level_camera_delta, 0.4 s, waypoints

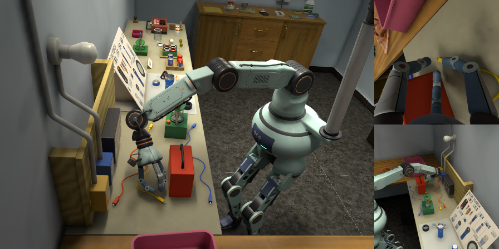R -22 816 735, 37 72 -58, -37 69 62, 26, tips 0 -21 147, 18 11 146, -18 11 146. Base. Camera 874, 6 59 81, 100 -10 0

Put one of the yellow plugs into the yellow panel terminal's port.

R505531489499496500500i500500500m500500500 B500500500
